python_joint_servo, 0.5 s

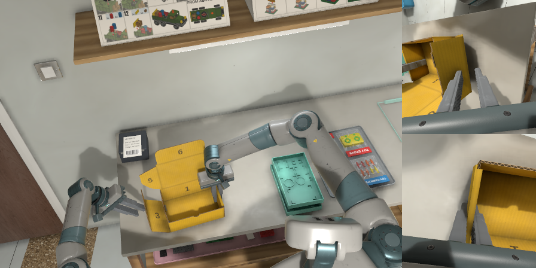R joints 95 9 -118 81 -81 64 -103, 642 -4 19, 0 0 -100, 14 99 0, 9. L joints 76 47 -83 67 120 -78 5, 684 300 82, -8 -60 -79, 11 79 -61, 26. Torso joints 670. Base. Camera -237 334 1473, 63 -21 -75, -40 -91 -7
right.servo_j([1.651, 0.156, -2.061, 1.414, -1.406, 1.113, -1.802])
right.gripper.move(0.009)
left.servo_j([1.331, 0.828, -1.451, 1.165, 2.097, -1.357, 0.082])
left.gripper.move(0.026)
torso.move(0.670)
base.move(0.000, 0.000, 0.000)

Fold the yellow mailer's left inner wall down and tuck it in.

right.servo_j([1.646, 0.154, -2.062, 1.409, -1.406, 1.111, -1.804])
right.gripper.move(0.000)
left.servo_j([1.451, 0.764, -1.559, 1.408, 1.886, -1.290, 0.436])
left.gripper.move(0.042)
torso.move(0.671)
